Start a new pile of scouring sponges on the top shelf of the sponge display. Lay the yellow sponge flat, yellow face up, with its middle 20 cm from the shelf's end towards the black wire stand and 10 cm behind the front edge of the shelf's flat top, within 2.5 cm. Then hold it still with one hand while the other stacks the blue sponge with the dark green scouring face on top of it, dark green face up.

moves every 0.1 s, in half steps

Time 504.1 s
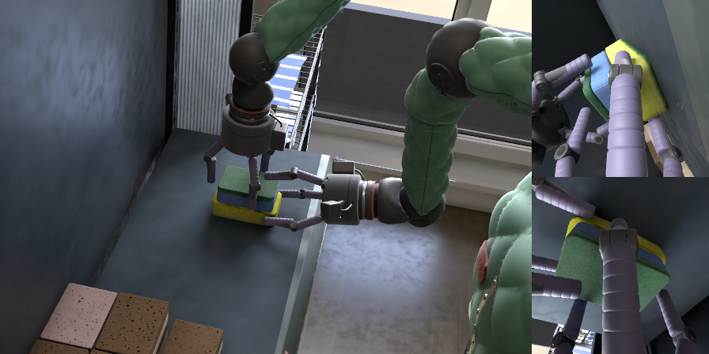C538 R510721519500600500432500426091e574602536 L523723517404519518519598496072e575629477

R504468498500500500510 L504496498500500500516
R502450499
R501436497
R501430497 L501498497
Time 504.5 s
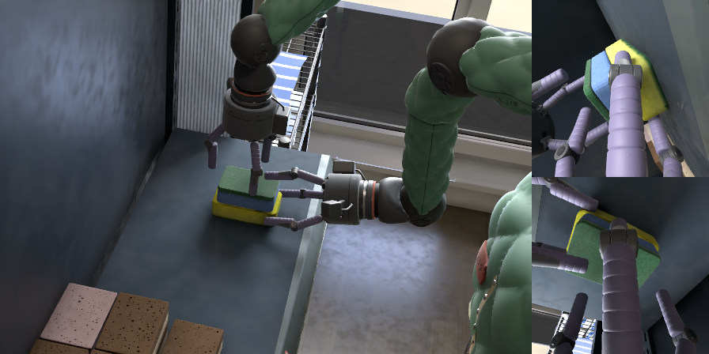C538 R510713520500600500433500426092e577597536 L523723517404519518519598496072e576629477

R504428495
R508426498
R514426497 L504498498
R521426498 L507496496
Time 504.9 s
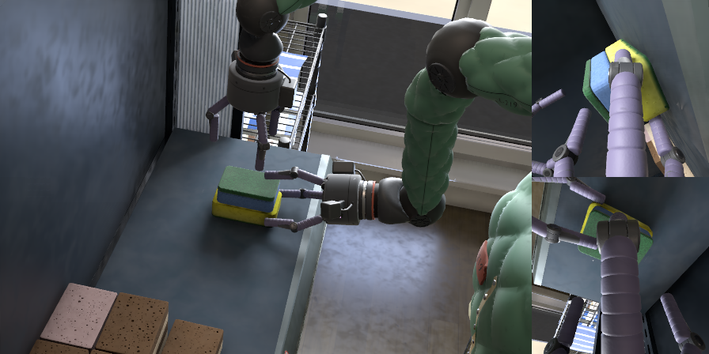C538 R511699519500600500433499426101e583590536 L523723517404519518519598496081e575629477

R528432497 L520494494
R531440495 L536490490
R533454494 L558482485501500502514
R534472495 L576470480
